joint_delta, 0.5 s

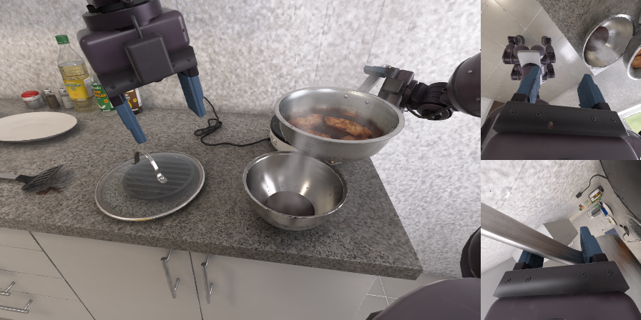R joints 57 114 -93 85 -109 -56 -19, 531 -718 1116, 98 22 3, -10 54 -84, 62. L joints 122 31 -76 98 -66 77 -92, 470 -150 1209, -2 -19 -98, -10 -98 19, 66. Torso joints 216. Camera 192 -54 1342, 65 -49 -58, -60 -80 0

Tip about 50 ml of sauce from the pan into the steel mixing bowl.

R463517460480610487516491 L437372463412417379471485
